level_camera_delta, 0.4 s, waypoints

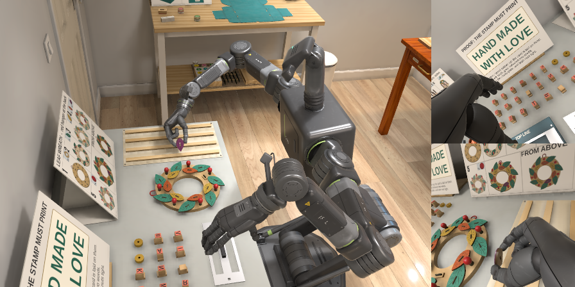R -106 1014 1288, 34 58 -74, -94 13 -32, 14, tips 15 26 124, 15 68 126, 6 43 70, -10 40 62, -22 39 56. L 63 789 639, -2 100 0, 98 2 17, 96, tips 15 12 123, 21 -106 124, 4 -106 125, -13 -107 122, -28 -104 102. Base. Camera 1898, 2 62 78, 100 -3 0

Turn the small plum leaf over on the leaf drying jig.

R500519501488509496486t500504499i501496499m500500500r500500500l500500501 L500500500 B500500500
